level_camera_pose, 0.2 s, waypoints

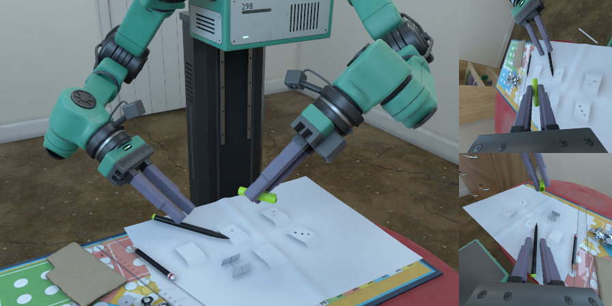R -75 395 613, 74 57 -35, -43 0 -90, 18. L 37 330 556, -69 70 -21, 37 58 72, 11. Camera 430, 0 43 90, 100 0 0
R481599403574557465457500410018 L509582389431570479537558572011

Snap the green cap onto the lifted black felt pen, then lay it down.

R482603403574557465457500410018 L509582389431570479537558572000
